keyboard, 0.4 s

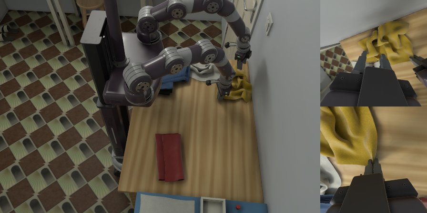R 339 1307 962, -1 100 3, 15 3 -99, 6. L 464 1195 1113, 17 99 -2, -57 8 -82, 41. Base. Camera 2140, -1 83 57, 100 1 0

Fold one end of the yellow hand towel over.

R> a30 r4 s20 k1 q3
